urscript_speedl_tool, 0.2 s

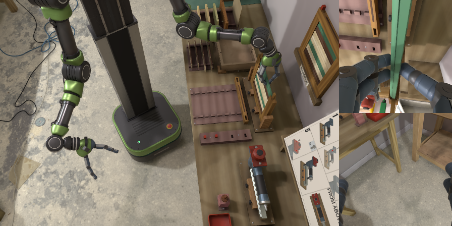R -382 1208 428, 68 56 -48, -61 6 -79, 126, tips 0 -75 146, 12 74 147, -12 74 147. L 407 1157 816, -4 90 -44, 100 6 3, 7, tips 0 12 145, 12 -12 146, -12 -12 147. Base. Camera 1395, -6 87 49, 100 7 0

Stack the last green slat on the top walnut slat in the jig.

speedl(in_tool([0.000, 0.000, 0.000, 0.00, 0.00, 0.00]), a=5) # right
rq_move(0) # right
set_thumb([0.000, 0.000, 0.000]) # right
set_index([0.000, 0.000, 0.000]) # right
set_middle([0.000, 0.000, 0.000]) # right
speedl(in_tool([-0.002, -0.001, 0.003, 0.00, 0.00, 0.00]), a=5) # left
rq_move(228) # left
set_thumb([0.000, 0.036, 0.006]) # left
set_index([0.000, -0.034, 0.006]) # left
set_middle([0.000, -0.034, 0.006]) # left
set_base([0.000, 0.000, 0.00])
